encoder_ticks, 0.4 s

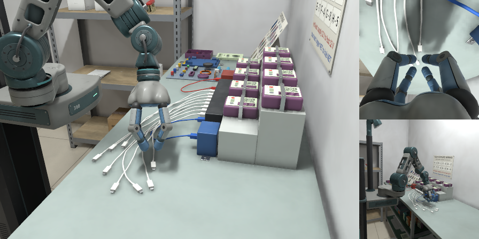R joints 62 -88 21 125 30 32 33, 474 -146 871, 15 -40 -91, 89 -34 30, 25, tips 0 -22 157, 22 0 157, 0 22 158, -23 0 158. Torso joints 576. Base. Camera 743 -795 1276, -26 86 -44, 96 28 -1
2748,1052,2291,3471,2388,2415,2428,25,0,-22,157,22,0,157,0,22,158,-23,0,158,576,0,0,2048

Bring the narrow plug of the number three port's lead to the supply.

2723,1086,2360,3443,2382,2412,2416,25,0,-22,157,22,0,157,0,22,158,-23,0,158,576,0,0,2048
